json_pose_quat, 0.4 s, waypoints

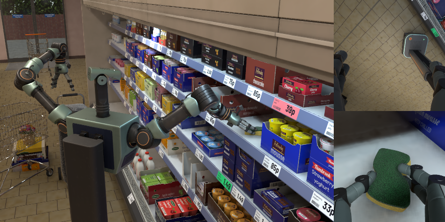R 526 -613 1371, 33 -81 -49, -91 -41 7, 34, tips 0 -28 145, 12 22 147, -12 25 148. L 324 500 1520, 0 0 -100, 0 -100 0, 126, tips 0 75 145, 12 -74 147, -12 -74 147. Camera -1235 -993 2062, 85 43 -32, 45 -89 0
{"right": {"position": [0.526, -0.613, 1.371], "rotation": [0.297, 0.735, -0.453, 0.408], "gripper": 0.034, "thumb": [0.000, -0.028, 0.145], "index": [0.012, 0.022, 0.147], "middle": [-0.012, 0.025, 0.148]}, "left": {"position": [0.324, 0.500, 1.520], "rotation": [0.000, 1.000, 0.000, -0.001], "gripper": 0.126, "thumb": [0.000, 0.075, 0.145], "index": [0.012, -0.074, 0.147], "middle": [-0.012, -0.074, 0.147]}}

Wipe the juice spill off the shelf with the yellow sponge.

{"right": {"position": [0.517, -0.657, 1.368], "rotation": [0.291, 0.738, -0.452, 0.408], "gripper": 0.023, "thumb": [0.000, -0.027, 0.145], "index": [0.012, 0.019, 0.146], "middle": [-0.012, 0.019, 0.146]}, "left": {"position": [0.323, 0.498, 1.521], "rotation": [0.000, 1.000, 0.000, 0.000]}}
